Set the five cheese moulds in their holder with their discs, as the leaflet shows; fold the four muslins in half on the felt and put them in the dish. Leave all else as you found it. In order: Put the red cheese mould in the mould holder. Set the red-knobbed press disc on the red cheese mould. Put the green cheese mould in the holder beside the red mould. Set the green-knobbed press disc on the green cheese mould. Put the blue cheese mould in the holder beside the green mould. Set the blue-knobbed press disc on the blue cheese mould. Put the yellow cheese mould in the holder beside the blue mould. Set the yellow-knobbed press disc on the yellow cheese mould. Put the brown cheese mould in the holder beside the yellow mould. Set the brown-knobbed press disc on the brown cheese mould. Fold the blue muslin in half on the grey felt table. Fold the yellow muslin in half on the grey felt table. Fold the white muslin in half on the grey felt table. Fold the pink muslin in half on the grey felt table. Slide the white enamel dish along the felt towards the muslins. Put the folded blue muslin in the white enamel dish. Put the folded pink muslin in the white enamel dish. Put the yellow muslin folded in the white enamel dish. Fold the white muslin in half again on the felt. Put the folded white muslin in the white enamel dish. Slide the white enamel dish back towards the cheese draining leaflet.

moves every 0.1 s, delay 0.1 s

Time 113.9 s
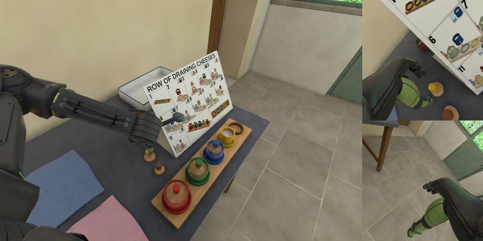C544 R645594219499600500531500595096t515488623i521606624m504606625r487607622l472604602e593592164 L468621343500600500553500415051t515486624i523421626m506421625r491460566l479461560e410546322 E518545

hold
L499501500
L499505500
L500510500
L500514501
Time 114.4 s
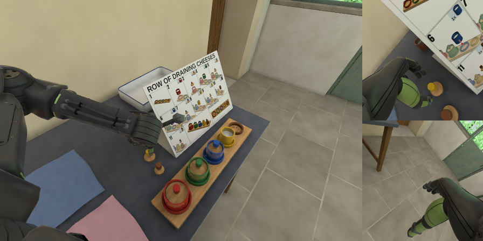C544 R645594219499600500531500595096t515488623i521606624m504606625r487607622l472604602e593592164 L468622343500600500553500415051t515486624i523421626m506421625r491460566l479461560e410547322 E518545

L499516500
L499516500
L499514500e504505502
L500511501e502502502
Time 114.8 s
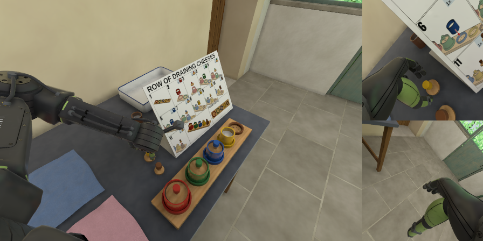C544 R645594219499600500531500595096t515488623i521606624m504606625r487607622l472604602e593592164 L468629343500600500553500415051t515486624i523421626m506421625r491460566l479461560e411551323 E518545

L500507500
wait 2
L499499501
hold
Lt500488500i500512500m500512500
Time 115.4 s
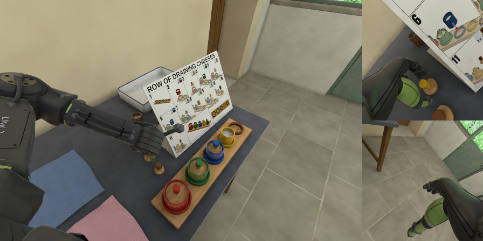C544 R645594219499600500531500595096t515488623i521606624m504606625r487607622l472604602e593592164 L468632343500600500553500415051t515486624i523421626m506421625r491460566l479461560e413552324 E518545

hold
Lt500489500i500513500m500512500
Lt500490500m500505500
Lt500497500i500506500m500505500
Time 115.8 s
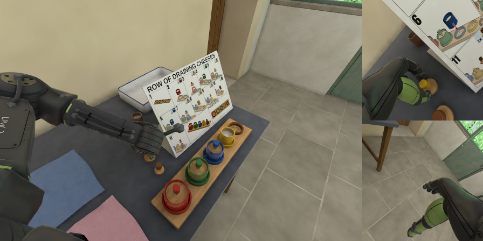C544 R645594219499600500531500595096t515488623i521606624m504606625r487607622l472604602e593592164 L468632343500600500553500415026t515474624i524434626m506433625r491460566l479461560e413552324 E518545

Lt500497500m500505500
Lm500501500
Lt501494499i500504499m500502499r499500499l500500499
Lt501489497i499507498m500504498r500500497l500500497
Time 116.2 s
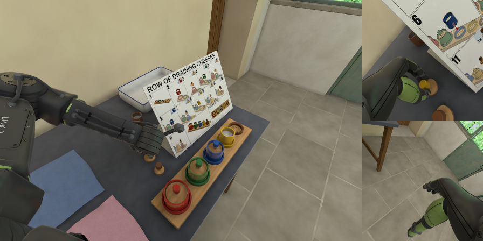C544 R645594219499600500531500595096t515488623i521606624m504606625r487607622l472604602e593592164 L468632343500600500553500415018t515471625i524438626m506437625r491460566l479461560e413552324 E518545

Lt501492498i499505498m500503499
Li499506498m500503499r500500497
Lr500500497l501499498
Ll501499498
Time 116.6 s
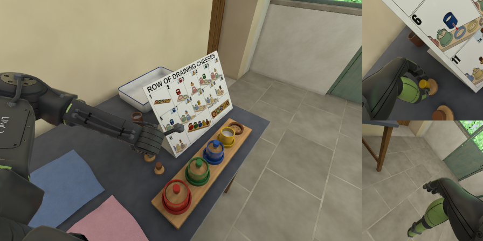C544 R645594219499600500531500595096t515488623i521606624m504606625r487607622l472604602e593592164 L468632343500600500553500415015t515469624i524439625m507438625r490460563l479461557e413552324 E518545

Lr500500497l501499498
Lr500500497l500500498
hold
Li499505499r500499498l500500498
Ll500499498
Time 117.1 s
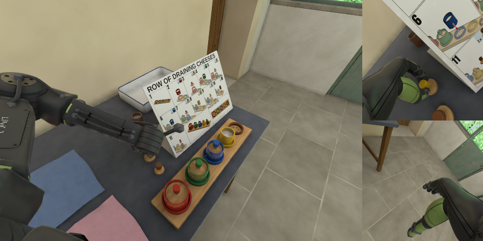C544 R645594219499600500531500595096t515488623i521606624m504606625r487607622l472604602e593592164 L468632343500600500553500415015t515469624i524439625m507438625r491460559l479460554e413552324 E518545

Lr499499499
Lt500494499m500502500r499499499
Lt500495499i499504499
Lm500501500r500499500l500500501
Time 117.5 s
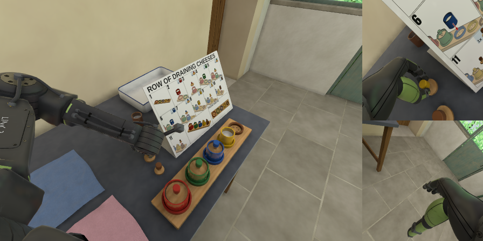C544 R645594219499600500531500595096t515488623i521606624m504606625r487607622l472604602e593592164 L468632343500600500553500415015t515469624i524439626m507438625r490458557l479459552e413552324 E518545

L499498500t501496499i500503499r500500501
L499489499r500500502l500501502
L499479500t501497499
L500469500i499502499m500500499r500500502l501501502
